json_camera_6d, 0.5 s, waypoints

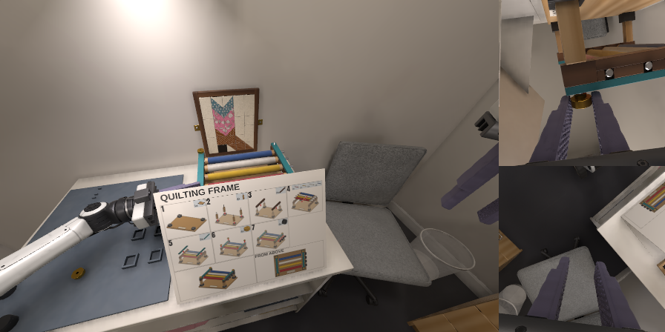R 360 67 273, 0 76 65, -79 -40 47, 34. L -161 74 515, 93 -24 28, -37 -60 71, 27. Base. Head 0 40. Camera 550, 0 -77 -64
{"right": {"position": [0.360, 0.067, 0.273], "rotation": [-0.615, 0.509, -0.602, -0.789, -0.400, 0.468], "gripper": 0.034}, "left": {"position": [-0.161, 0.074, 0.515], "rotation": [0.002, 0.764, 0.645, -0.366, -0.599, 0.712], "gripper": 0.027}, "base": [0.000, 0.000, 0.000], "head": [0.001, 0.700]}

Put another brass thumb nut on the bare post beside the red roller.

{"right": {"position": [0.358, 0.064, 0.278], "rotation": [-0.615, 0.509, -0.602, -0.789, -0.399, 0.468], "gripper": 0.034}, "left": {"position": [-0.161, 0.071, 0.512], "rotation": [-0.006, 0.770, 0.638, -0.370, -0.594, 0.714], "gripper": 0.042}, "base": [0.000, 0.000, 0.000], "head": [0.002, 0.700]}
